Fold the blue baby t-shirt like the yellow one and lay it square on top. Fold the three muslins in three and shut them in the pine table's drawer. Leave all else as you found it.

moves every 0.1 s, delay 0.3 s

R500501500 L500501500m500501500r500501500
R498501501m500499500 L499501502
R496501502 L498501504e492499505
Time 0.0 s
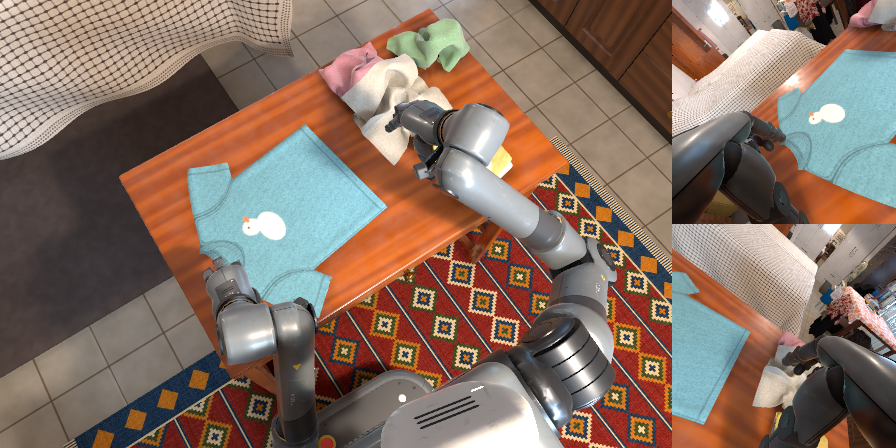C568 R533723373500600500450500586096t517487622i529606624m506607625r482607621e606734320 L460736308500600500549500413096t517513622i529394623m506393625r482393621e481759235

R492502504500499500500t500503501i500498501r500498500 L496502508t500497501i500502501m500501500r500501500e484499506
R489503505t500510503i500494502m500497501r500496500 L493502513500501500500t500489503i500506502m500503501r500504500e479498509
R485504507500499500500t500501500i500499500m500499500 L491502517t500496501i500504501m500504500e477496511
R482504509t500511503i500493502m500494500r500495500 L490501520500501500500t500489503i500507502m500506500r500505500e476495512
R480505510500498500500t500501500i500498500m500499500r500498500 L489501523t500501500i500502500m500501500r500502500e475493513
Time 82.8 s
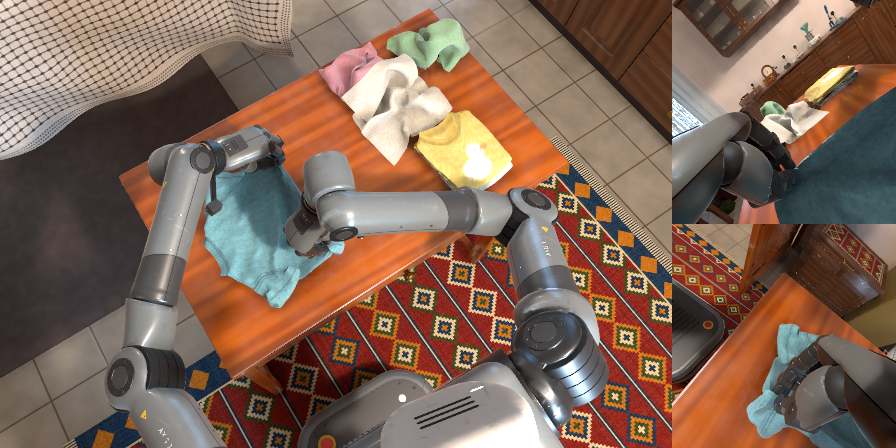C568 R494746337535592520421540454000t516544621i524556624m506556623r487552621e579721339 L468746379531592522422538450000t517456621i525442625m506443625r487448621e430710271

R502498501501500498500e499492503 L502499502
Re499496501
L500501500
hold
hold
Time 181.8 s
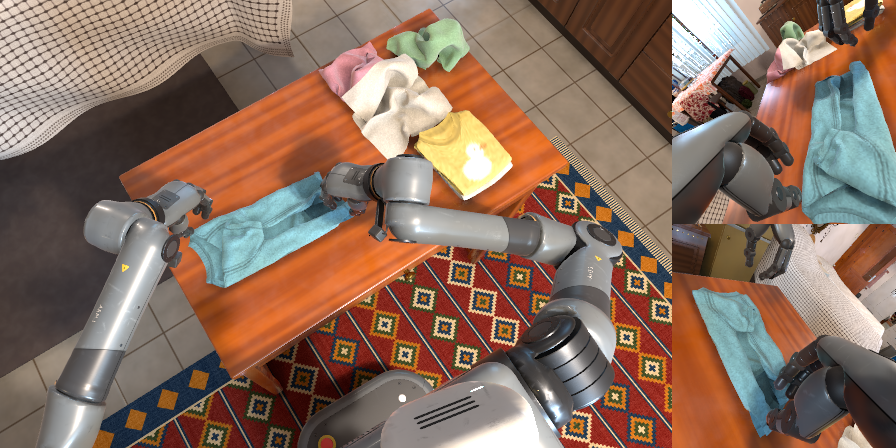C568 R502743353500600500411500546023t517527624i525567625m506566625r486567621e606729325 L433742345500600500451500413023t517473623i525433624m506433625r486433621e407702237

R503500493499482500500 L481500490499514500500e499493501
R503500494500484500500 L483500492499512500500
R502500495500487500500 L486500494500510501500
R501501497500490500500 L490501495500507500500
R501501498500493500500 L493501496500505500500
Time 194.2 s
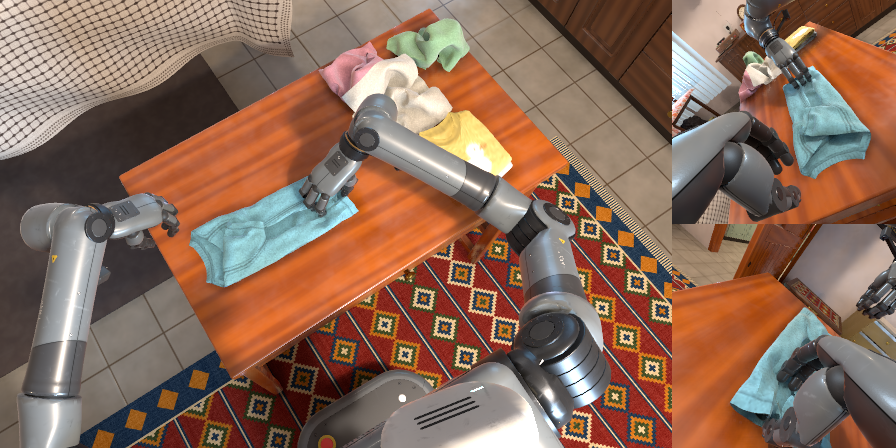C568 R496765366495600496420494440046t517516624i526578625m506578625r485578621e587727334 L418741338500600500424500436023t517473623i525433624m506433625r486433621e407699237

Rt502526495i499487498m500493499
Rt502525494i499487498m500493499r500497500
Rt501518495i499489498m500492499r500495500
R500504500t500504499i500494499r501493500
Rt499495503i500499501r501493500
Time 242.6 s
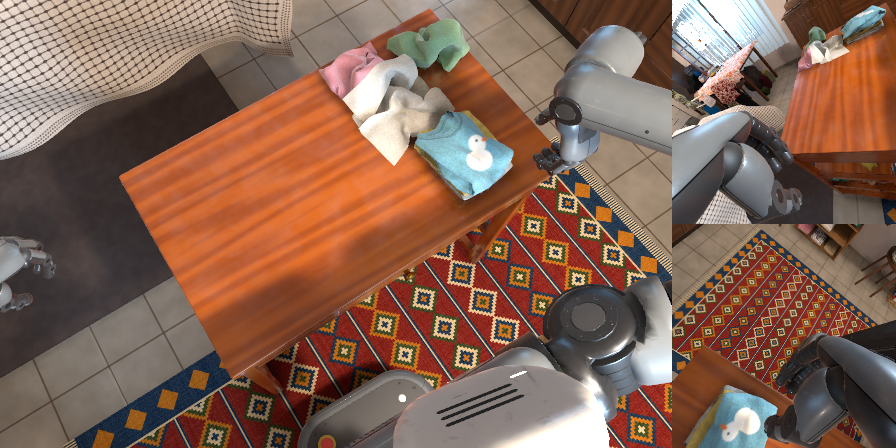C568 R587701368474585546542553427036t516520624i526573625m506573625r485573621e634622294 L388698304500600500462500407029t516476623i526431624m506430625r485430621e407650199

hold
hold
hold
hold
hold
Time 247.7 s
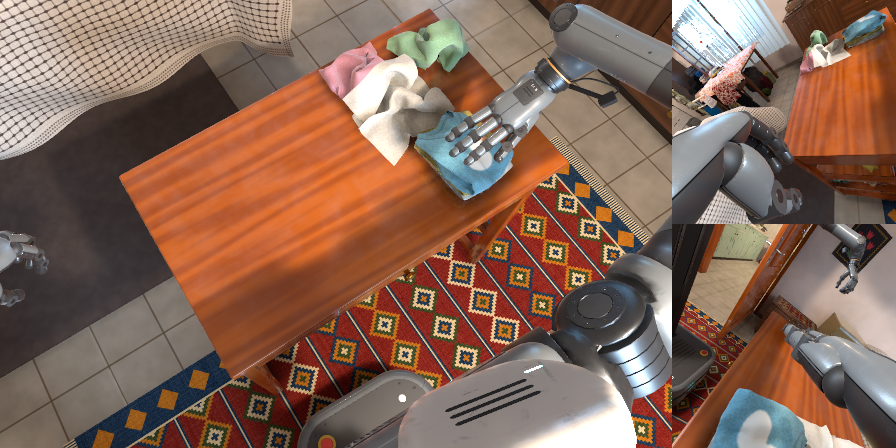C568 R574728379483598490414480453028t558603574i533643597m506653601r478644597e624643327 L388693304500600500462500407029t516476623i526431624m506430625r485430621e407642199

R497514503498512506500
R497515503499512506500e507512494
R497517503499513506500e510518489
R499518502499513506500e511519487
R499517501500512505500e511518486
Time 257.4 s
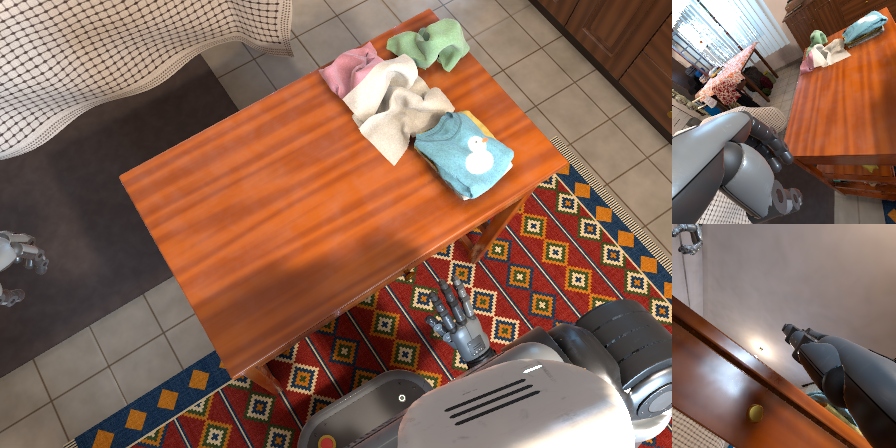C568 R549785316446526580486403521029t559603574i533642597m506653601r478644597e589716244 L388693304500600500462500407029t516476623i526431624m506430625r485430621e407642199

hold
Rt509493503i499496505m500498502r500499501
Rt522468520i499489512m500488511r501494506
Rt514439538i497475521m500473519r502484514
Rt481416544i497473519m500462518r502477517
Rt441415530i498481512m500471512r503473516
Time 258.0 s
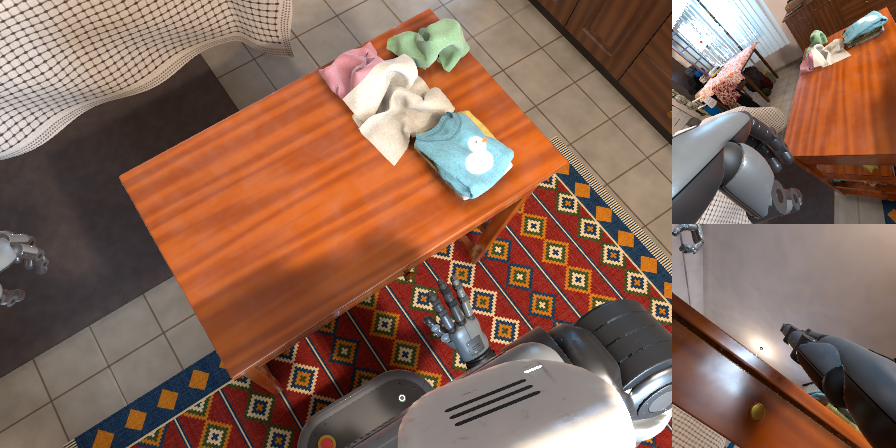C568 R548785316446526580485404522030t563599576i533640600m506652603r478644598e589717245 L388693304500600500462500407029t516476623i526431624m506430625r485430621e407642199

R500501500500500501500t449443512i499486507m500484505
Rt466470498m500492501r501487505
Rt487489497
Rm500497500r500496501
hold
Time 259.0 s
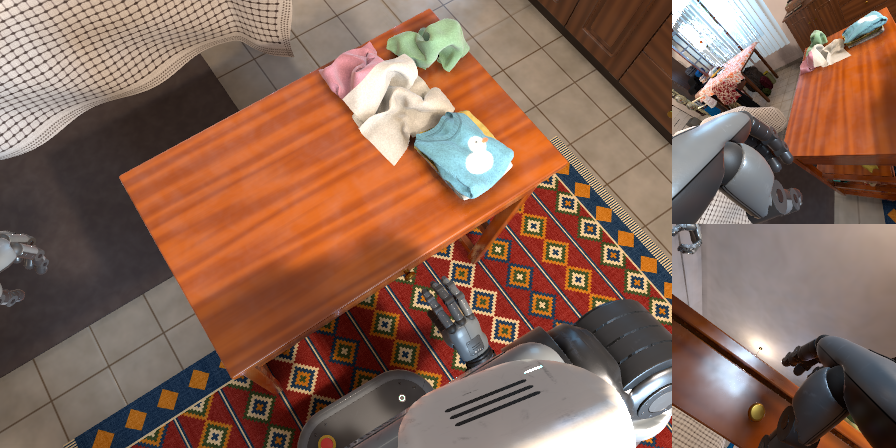C568 R548785316446526580486403522096t518488622i529605624m506606625r482606621e589717245 L388693304500600500462500407029t516476623i526431624m506430625r485430621e407642199

R498503503t500503501i500498501r500496500
R499503502t500513503i499491502m500494501r500495500
R499503502t500504500i500495500m500495500
R498503503t500503500m500495500r500495500
R498503503i500501499m500496500
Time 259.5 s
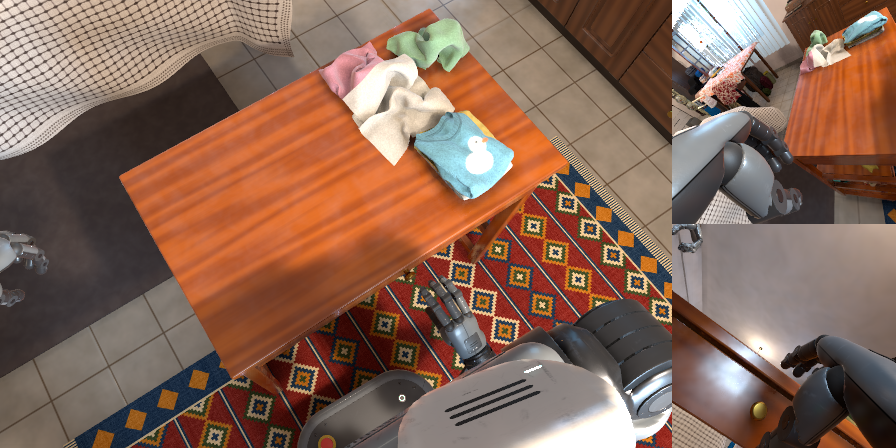C568 R547786318446526580486403522093t517493624i529601625m506602625r483600621e588717247 L388693304500600500462500407029t516476623i526431624m506430625r485430621e407642199

R498502503t500501499i500497499m500495500r500495500
R498502503
R498503503t500503500i500496500m500495500r500495500
R498503502t500504500i500496500m500496500
R498503502t500505501m500499500r500495500
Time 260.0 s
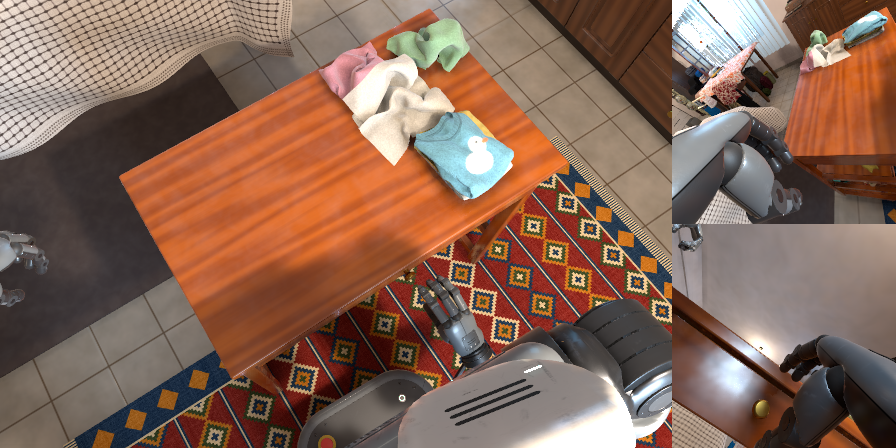C568 R546786319446526580486403522078t517499624i528594625m506594625r483593621e588718248 L388693304500600500462500407029t516476623i526431624m506430625r485430621e407642199

R498503503t500515500i499491500m500497499
R498503503t500502500i500496500m500495500r500495500
R499503503t500500499i500497500m500495500
R499503503t500500499i500497500m500495500r500495500
R498503502m500496500
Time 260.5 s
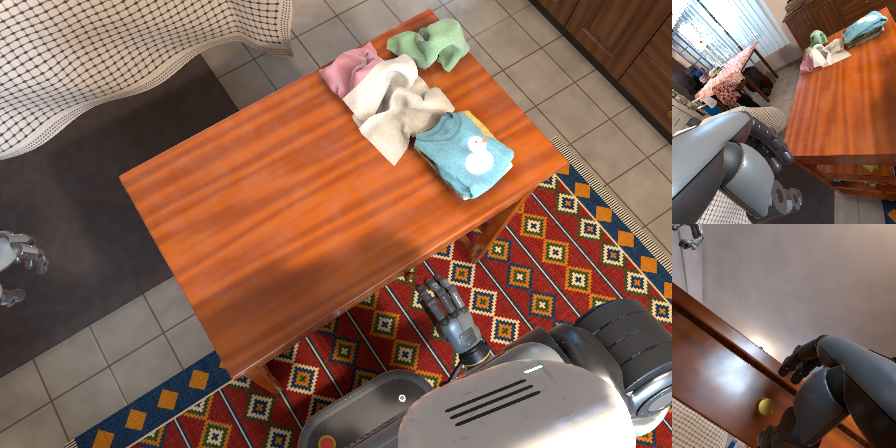C568 R545787321446526580486403522061t517510624i527585625m506589624r484587621e587719250 L388693304500600500462500407029t516476623i526431624m506430625r485430621e407642199

R498503502t500504500i500495500m500495500r500495500
R498503503t500505500m500496500
R498503503t500507500i500496500m500499500r500495500
R498503503t501517498i499491499m500496499
R499503502t500502500i500496500m500495500r500497500
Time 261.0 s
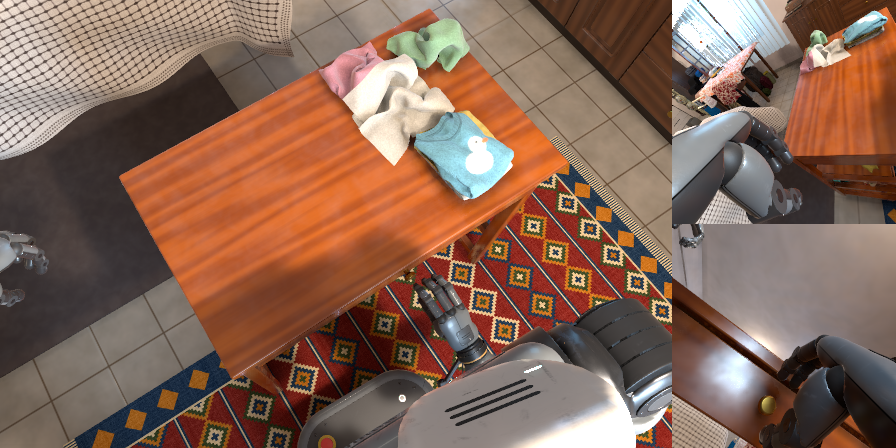C568 R544788322446526580486403522054t517511623i527580625m506581624r484580621e586719252 L388693304500600500462500407029t516476623i526431624m506430625r485430621e407642199

R499503502t499500500
Rt499502500i500498500m500499500
R499502501t500499500i500501500m500499500r500499500
Rt500503500i500497500m500499500r500499500
Rt500498500i500501500
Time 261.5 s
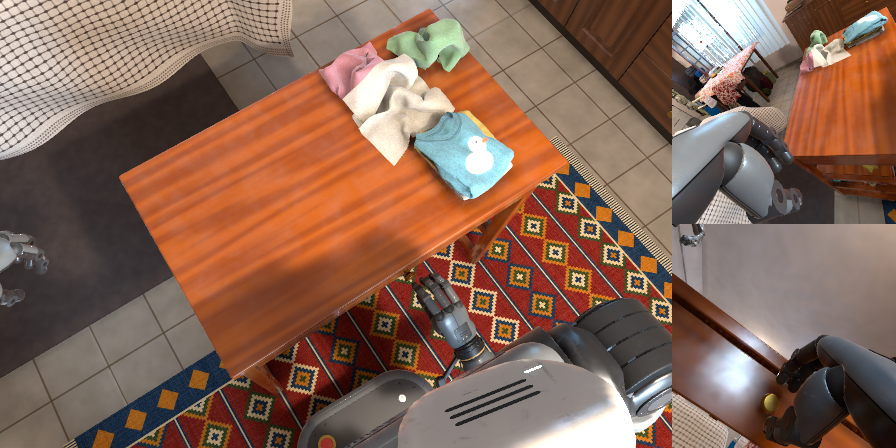C568 R543789323446526580486403522040t517519623i526574625m506575624r485576621e586720253 L388693304500600500462500407029t516476623i526431624m506430625r485430621e407642199

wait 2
R499502501
R498502503
R498502504501500499500
R498502504
R498501505500500500500
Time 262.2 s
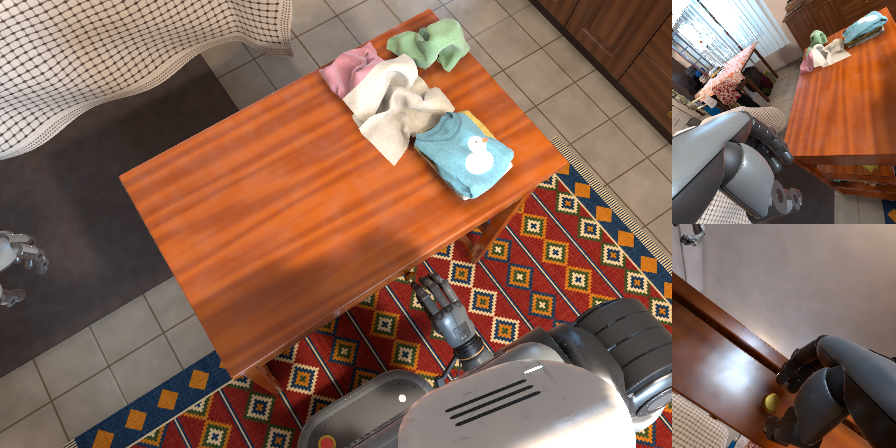C568 R543789324446526580486403522039t517519623i526574624m506575624r485575621e585720254 L388693304500600500462500407029t516476623i526431624m506430625r485430621e407642199

R497502505
R497502505
R497502504
R497502505
R497502505
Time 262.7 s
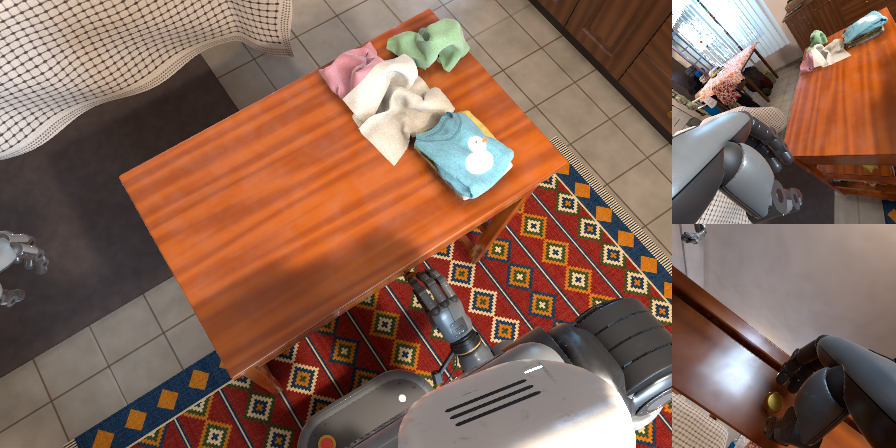C568 R541789326446526580485403521039t517519623i526574624m506575624r485575621e585720255 L388693304500600500462500407029t516476623i526431624m506430625r485430621e407642199

R497502505
R497502504
R497502505
R498502505
R498502504
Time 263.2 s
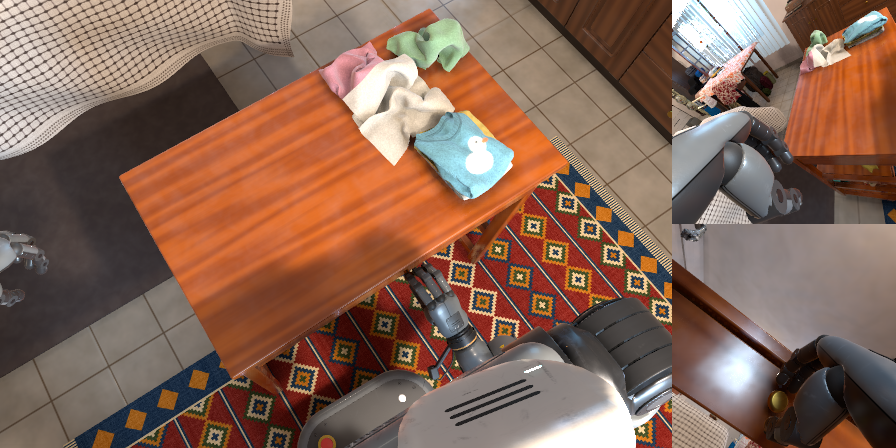C568 R540789329446526580485403521039t517519623i526574624m506575624r485575621e584721257 L388693304500600500462500407029t516476623i526431624m506430625r485430621e407642199

R498502503
hold
hold
R500501500
hold
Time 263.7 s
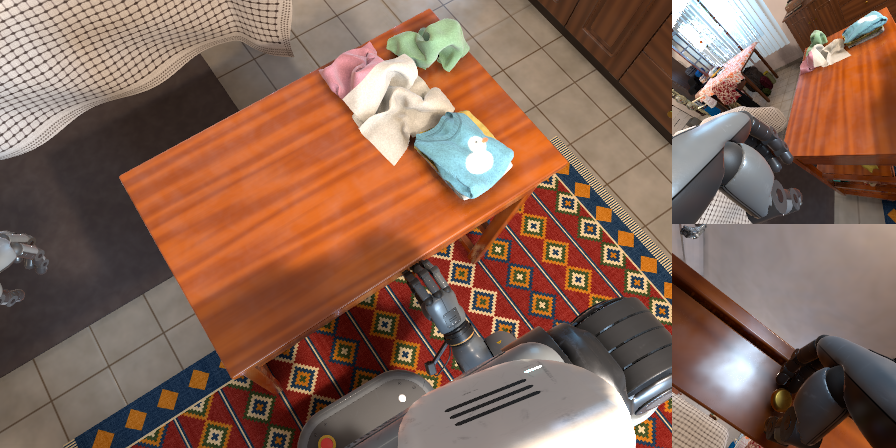C568 R538789331446526580485403521039t517519623i526574624m506575624r485575621e583721259 L388693304500600500462500407029t516476623i526431624m506430625r485430621e407642199

Rt500503500i500497500m500497500r500497500
Rt500504500i500496500m500496500r500496500
Ri500496500m500496500r500496500
Rt500503500i500496500m500496500r500496500
Rt500503500i500496500m500496500r500496500
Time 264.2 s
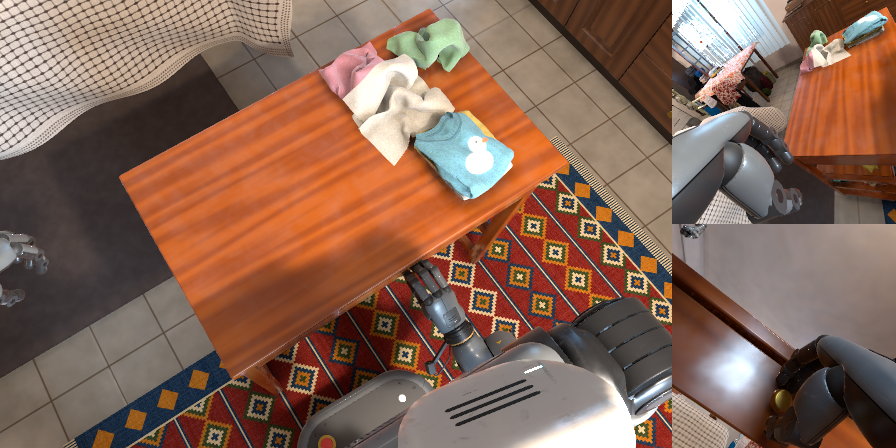C568 R538789331446526580485403521036t517521623i526573624m506573624r485573621e583721259 L388693304500600500462500407029t516476623i526431624m506430625r485430621e407642199

Ri500496500m500496500r500496500
Rt500503500i500496500m500496500r500496500
Rt500503500i500496500m500496500r500496500
Rt500503500i500496500m500496500r500496500
Rt500503500i500501500m500495500r500496500
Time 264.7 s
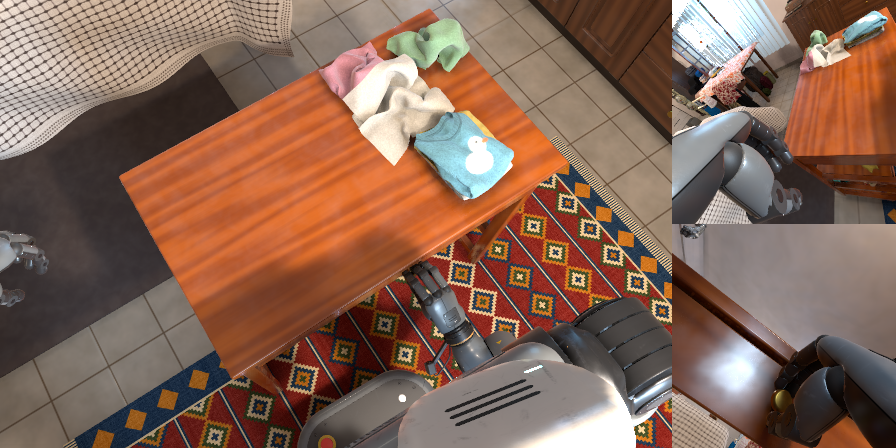C568 R538789331446526580485403521025t517525623i525566624m506567624r486567621e583721258 L388693304500600500462500407029t516476623i526431624m506430625r485430621e407642199

Rt500503500i500501500m500500501r500496500
Rt501507499i500495499m500498499r500495500
Rt502517495i499488497m500495497
Rt502522492i499486495m500493496
Rm500493497
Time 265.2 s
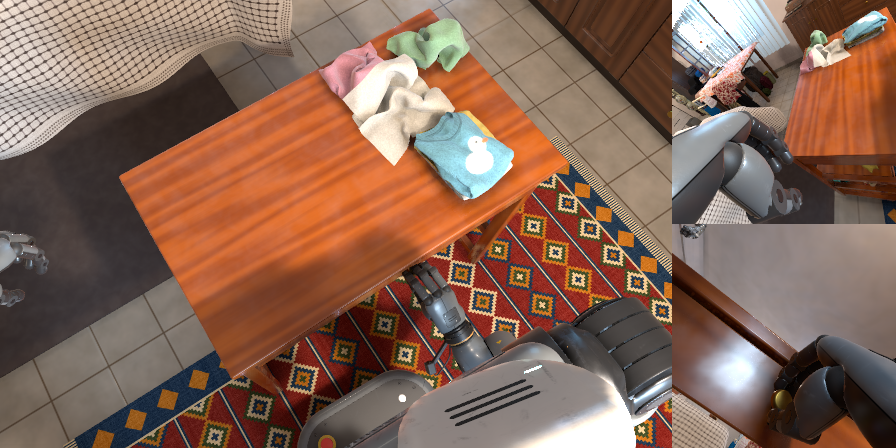C568 R538789331446526580485403521020t517528623i525565625m506563625r486561621e583721258 L388693304500600500462500407029t516476623i526431624m506430625r485430621e407642199

Rt503524491i499485495m500491497r500499500
Rt503527490i499485495m500490496
Rt504529488i499483494m500489496
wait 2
R502501499i499482493m500491496
R503501497
R504500495
R505500493
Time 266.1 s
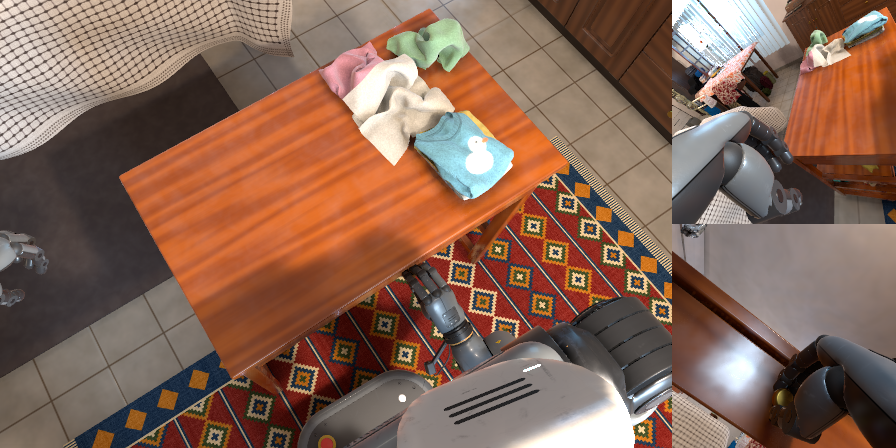C568 R538789331446527580485404522014t517532623i525562625m506562625r487557621e583721259 L388693304500600500462500407029t516476623i526431624m506430625r485430621e407642199

R505501493
R505501494
R505501494
R505501493
R505501493
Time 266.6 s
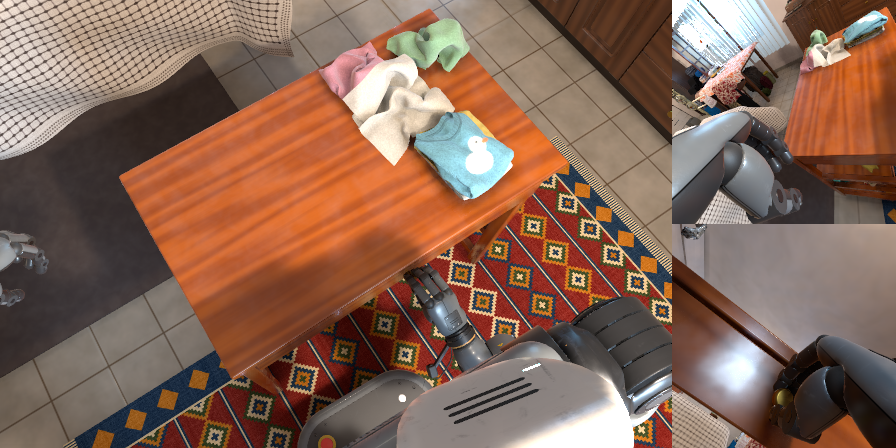C568 R539789329446526580485404522014t517532623i525562625m506562625r487557621e583721257 L388694304500600500462500407029t516476623i526431624m506430625r485430621e407642199

R505501493
R505501493
R505501493
R504501494
R504501494
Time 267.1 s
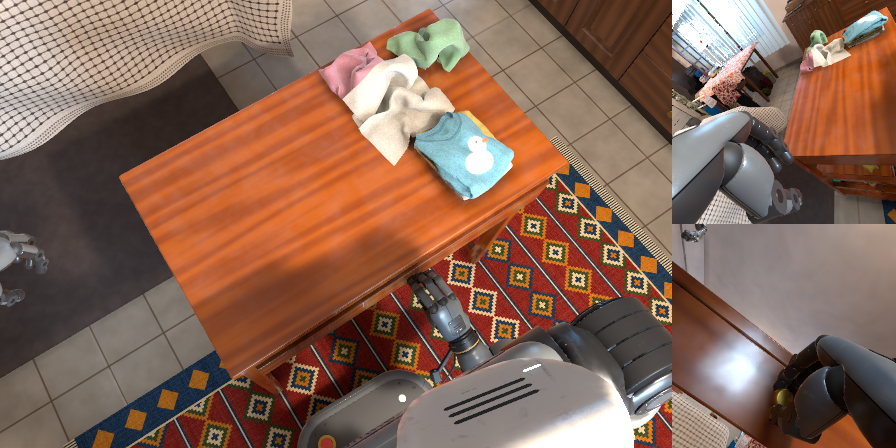C568 R541789327446526580485404522014t517532622i525562625m506562625r487557621e584721256 L388694304500600500462500407029t516476623i526431624m506430625r485430621e407642199

R505501493
R505501493
R505501493
R505501493
R504501493
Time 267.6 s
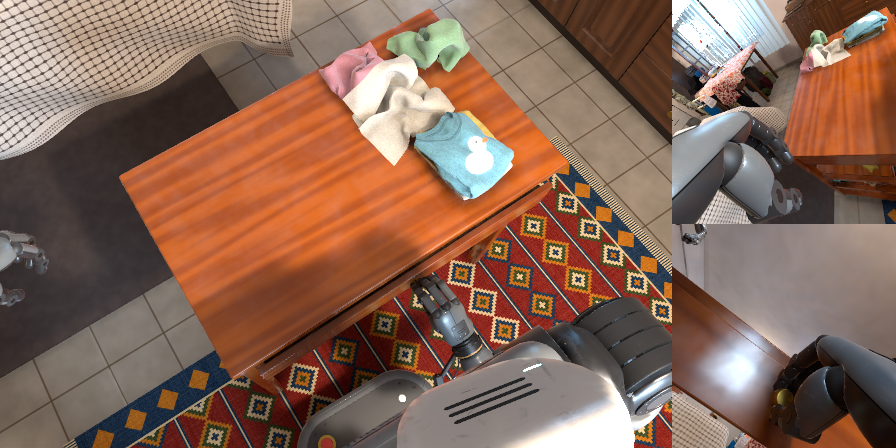C568 R543789324446526580485404522014t517532622i525562625m506562625r487557621e584720254 L388694304500600500462500407029t516476623i526431624m506430625r485430621e407642199

R504501493
R504501493501499500500
R505501493
R504501493
R504501493
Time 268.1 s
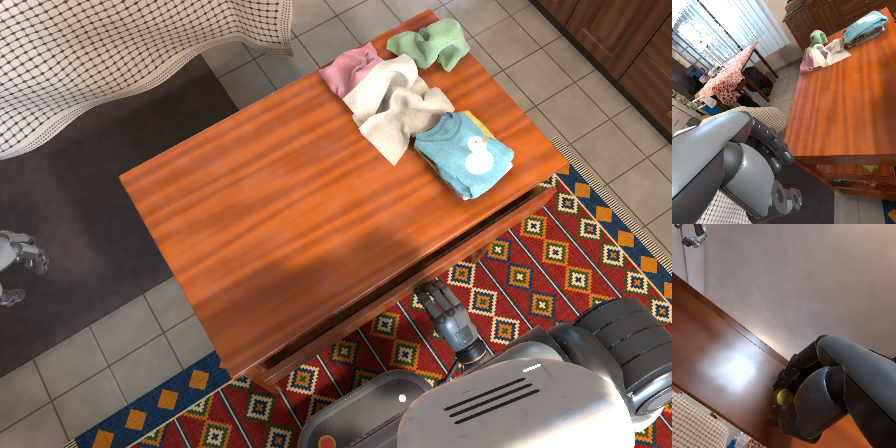C568 R544789322446526580485404522014t516532622i525562625m506562625r487557621e585720253 L388694304500600500462500407029t516476623i526431624m506430625r485430621e407642199

R504501493
R504501493
R504501493
R504501493
R504501493
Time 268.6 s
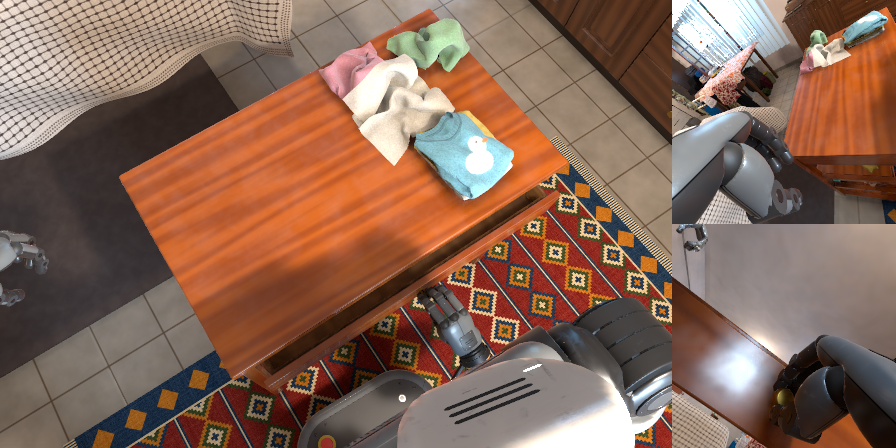C568 R546789319446526580485404521014t516532622i525562625m506562625r487557621e586719252 L388693304500600500462500407029t516476623i526431624m506430625r485430621e407642199

R504501493
R504501492
R504501492
R504501493
R504501493
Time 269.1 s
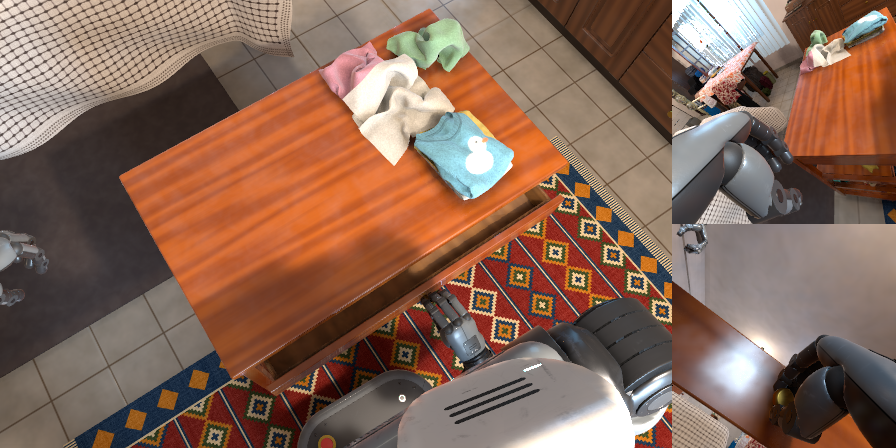C568 R548789316446526580485404521014t516532622i525562625m506562625r487557621e586719250 L388694304500600500462500407029t516476623i526431624m506430625r485430621e407642199

R504501493
R504501493
R504501493
R504501492
R504501492
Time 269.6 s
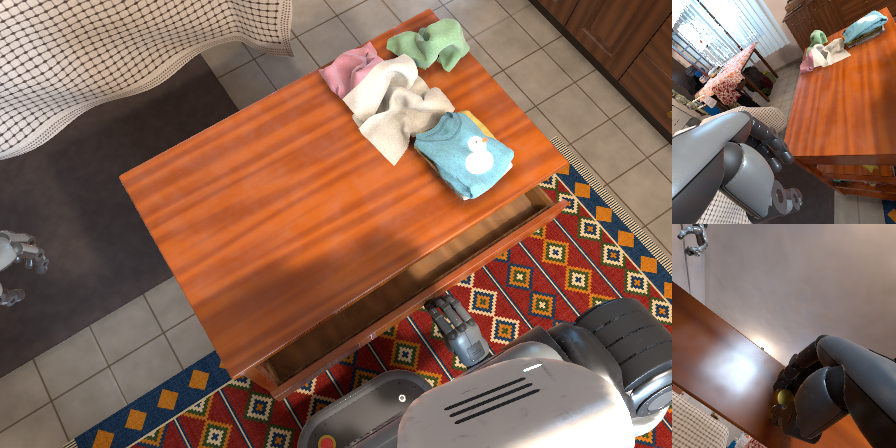C568 R549789314446526580485404521014t516532622i525562625m506562625r487557621e587718249 L388694304500600500462500407029t516476623i526431624m506430625r485430621e407642199

R504501492
R504501492
R504501492
R504501493
R504501493
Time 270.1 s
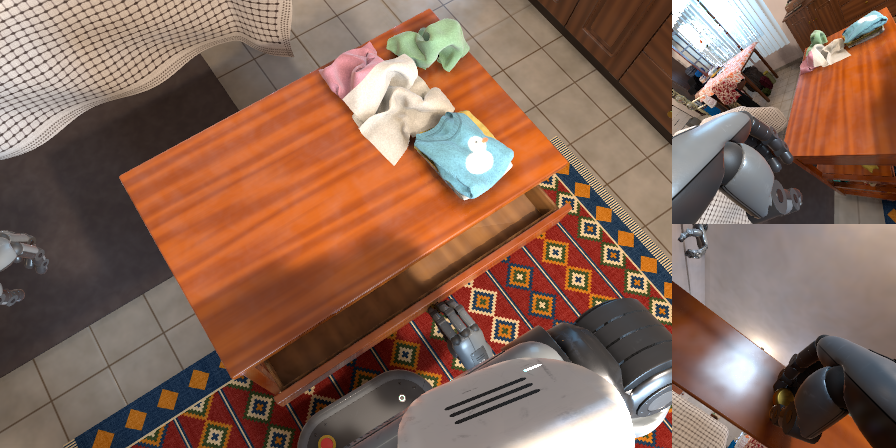C568 R551789311446526580485404521014t516532622i525562625m506562625r487557621e587718248 L388693304500600500462500407029t516476623i526431624m506430625r485430621e407642199

R504501492
R504501492
R504501493
R504501493
R504501492
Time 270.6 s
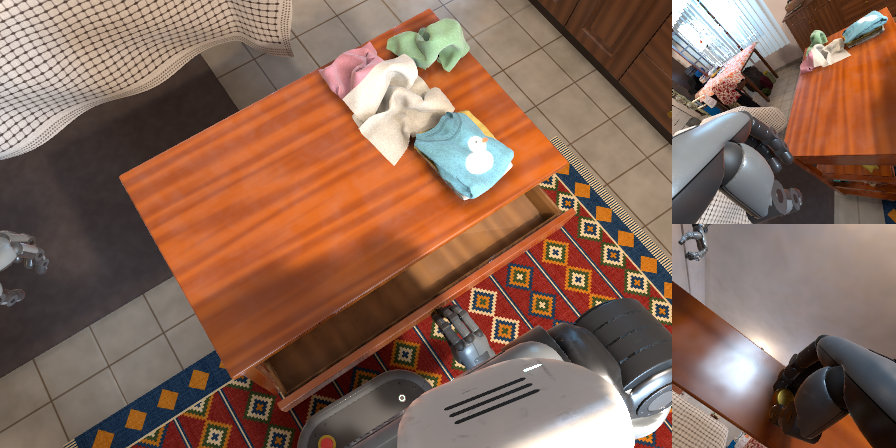C568 R553789308446526580485404521014t516532622i525562625m506562625r487557621e588718247 L388694304500600500462500407029t516476623i526431624m506430625r485430621e407642199

R504501492
R504501492
R504501492
R503501492
R503501493
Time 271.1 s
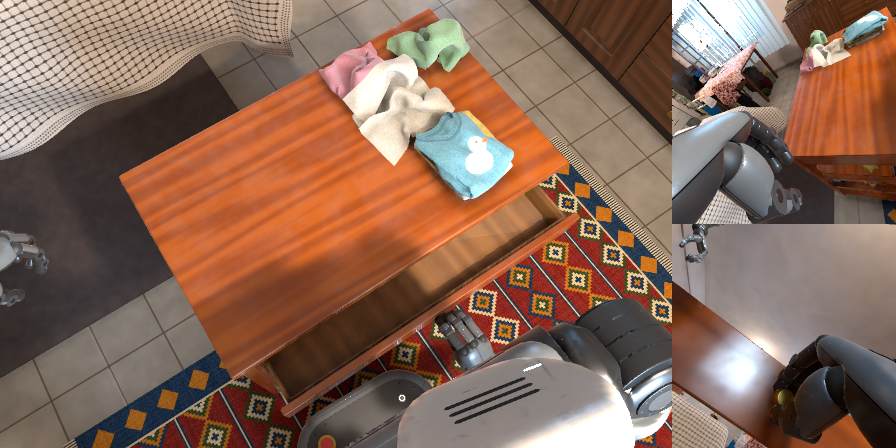C568 R555789306446526580485404521014t516532622i525562625m506562625r487557621e588717246 L388693304500600500462500407029t516476623i526431624m506430625r485430621e407642199

R503501493
R504501492
R504501492
R504501492
R504501492
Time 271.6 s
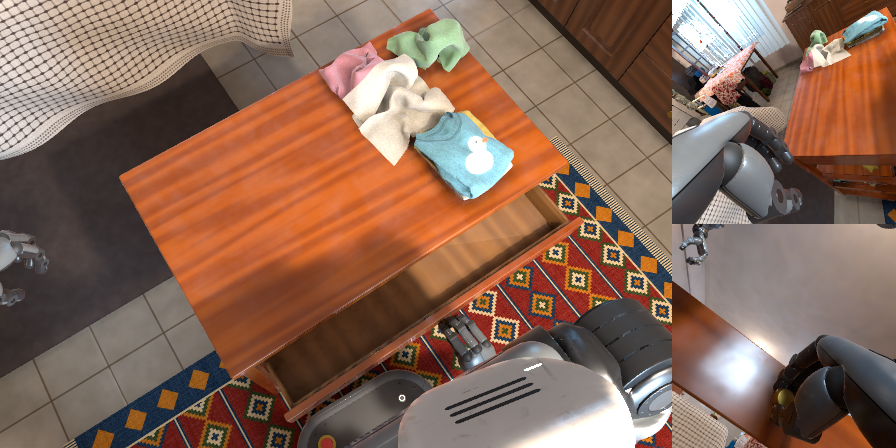C568 R556789303446526580485404521014t516532622i525562625m506562625r487557621e589717246 L388693304500600500462500407029t516476623i526431624m506430625r485430621e407642199

R504501492
R503501493
R503501493
R504500492
R504500492
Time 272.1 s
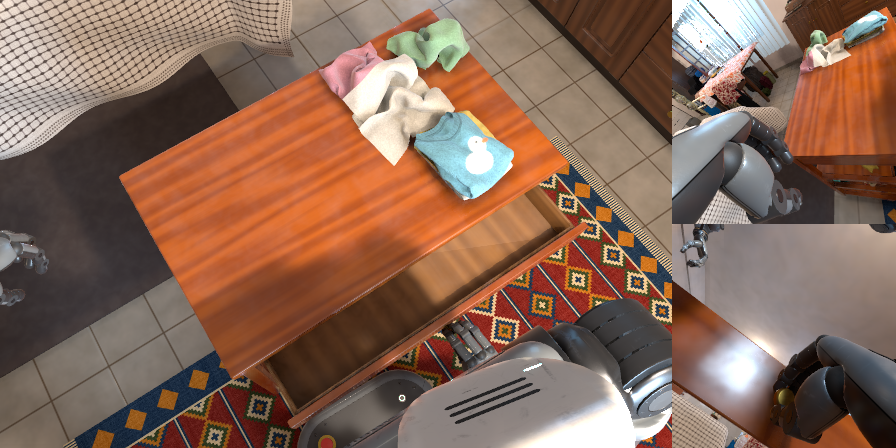C568 R558790300446526580485404521013t516533622i525562624m506563625r487557621e589717245 L388693304500600500462500407029t516476623i526431624m506430625r485430621e407642199

R504501492
R504501493
R504500493
R504500492
R504501492
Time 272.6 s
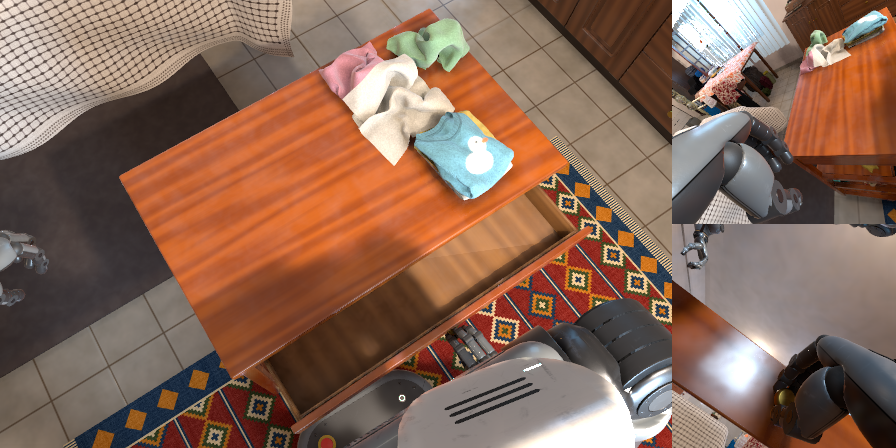C568 R559790298446526580485404521013t515533622i525561624m506563625r487557621e590716245 L388693304500600500462500407029t516476623i526431624m506430625r485430621e407642199

R504501492
R504501493
R504501492
R504500492
R504500492
